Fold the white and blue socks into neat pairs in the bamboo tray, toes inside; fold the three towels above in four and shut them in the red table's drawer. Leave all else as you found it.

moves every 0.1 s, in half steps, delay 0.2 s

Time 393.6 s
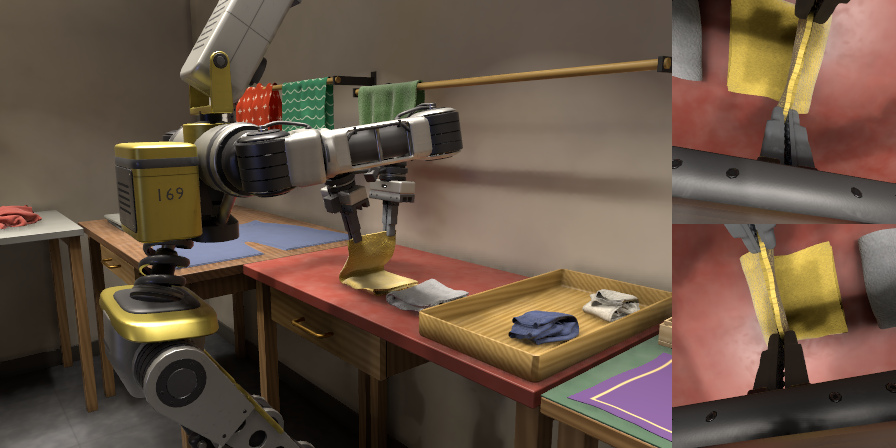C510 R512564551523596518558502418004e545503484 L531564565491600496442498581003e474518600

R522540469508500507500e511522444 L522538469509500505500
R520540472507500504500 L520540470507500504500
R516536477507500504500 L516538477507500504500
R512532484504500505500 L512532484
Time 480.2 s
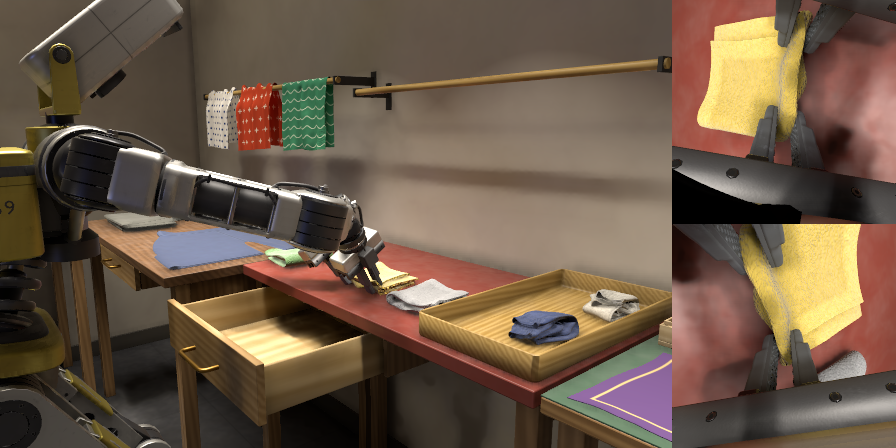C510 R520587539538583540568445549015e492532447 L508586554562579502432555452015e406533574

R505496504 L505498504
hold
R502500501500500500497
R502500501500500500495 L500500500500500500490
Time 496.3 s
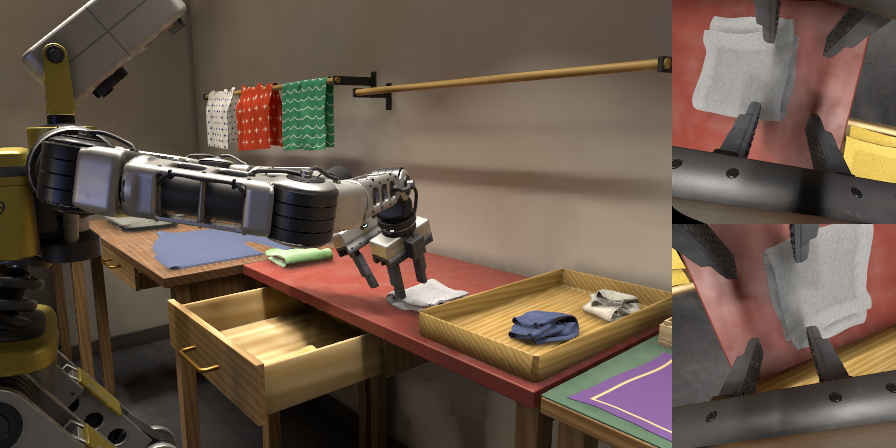C510 R536577500521594528577467555047e489525423 L525577516545589490423533445048e434526548

R518530509 L514530507
R507522504 L505522503
R500518500 L500518500
R500516500500500500495 L499516502500500500494
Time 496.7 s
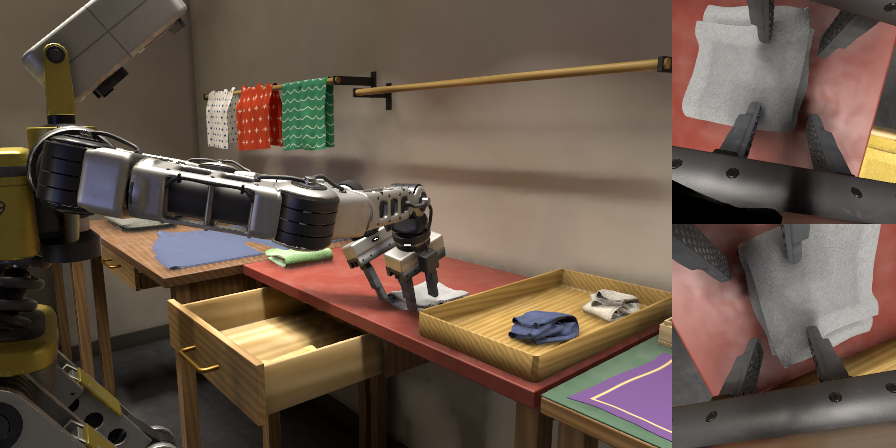C510 R541584503519594527578469555047e489528430 L529584517543589489422531445048e435528541

R504512502 L503512504
R505506503500500500493 L505506503500500500493
R506504506502500496500 L507504504502500496500
R508502506504500493493 L509502505506500492493
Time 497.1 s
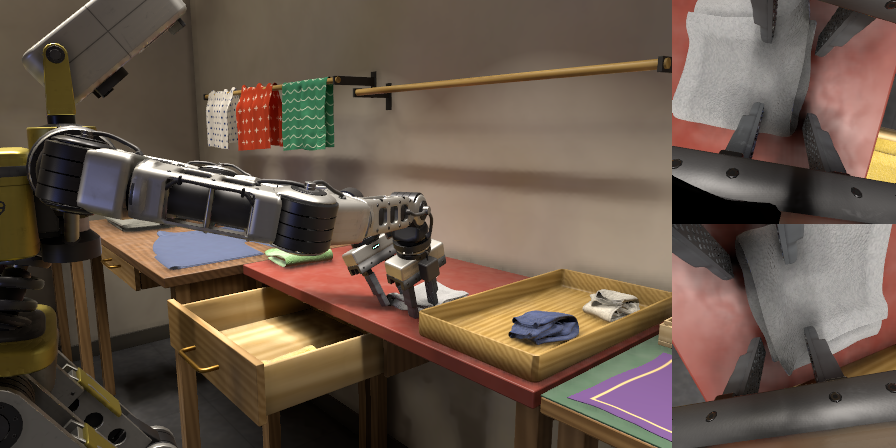C510 R541587503519594527578469555035e489529431 L529586518543589489422531445035e435529539

R509502505509500487500 L508502506509500487500
R507502504512500481496 L508500506511500483496e493502530
R505502503512500481500 L506502506514500482500
R504502505514500482496 L504502505514500482496
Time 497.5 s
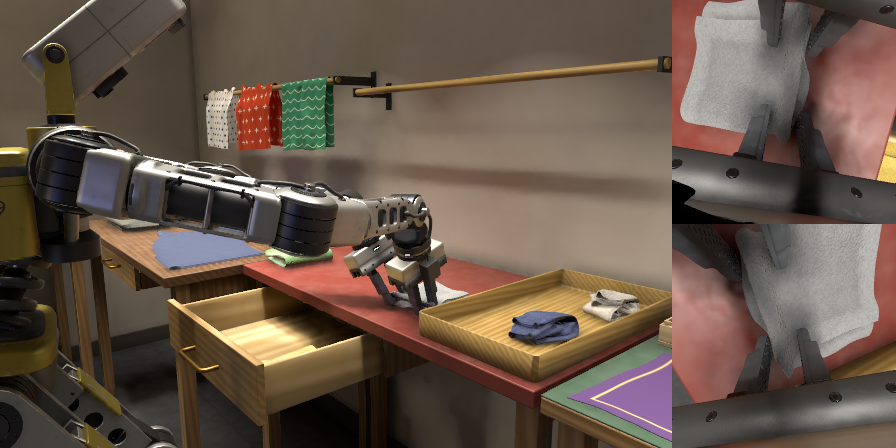C510 R543587504524592530576463554028e488529429 L531586518548587492424537447029e435530541

R505502503513500484500 L505502503511500483500
R505502503510500485493 L504502505510500485493
R509502505507500490500 L506502506507500490500
R507498504502500496494 L506498506502500496493
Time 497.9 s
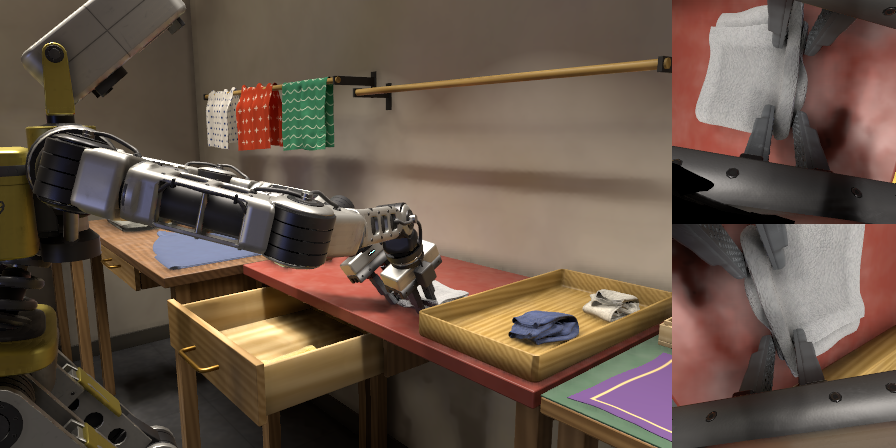C510 R544586505537584539569447549015e487532421 L532586519560580501431553451015e433531547

R507498504 L506498506
R505500503500500500500 L504498505
hold
R503502499500500500497
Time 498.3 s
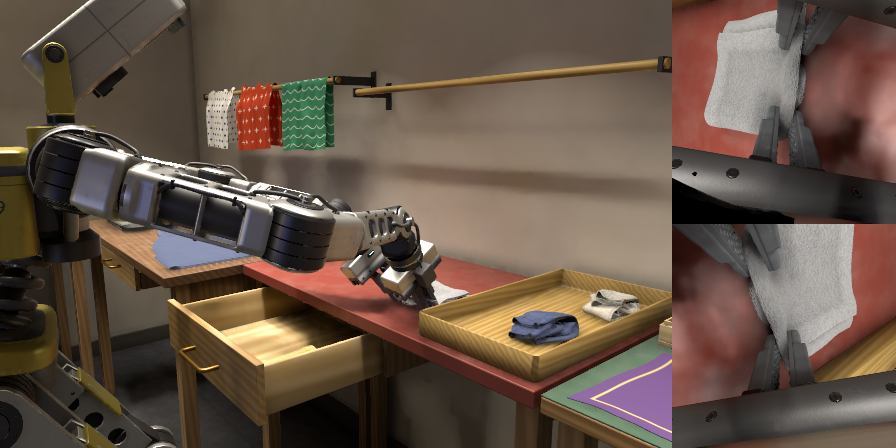C510 R545586506539583541568444548010e487532421 L533586520563578502432556452012e433531547

hold
R502502501500500500495 L500502500500500500490
R503502499500500500495
L499502502502500501495
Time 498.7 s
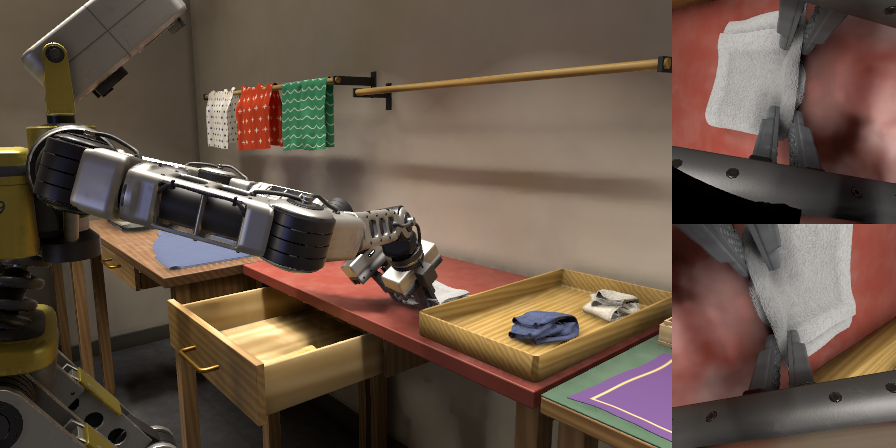C510 R545586506539582541568444548008e487532421 L533585520563578502432556452012e433530547

L499502502502500501495
L500502500500500500495
hold
hold
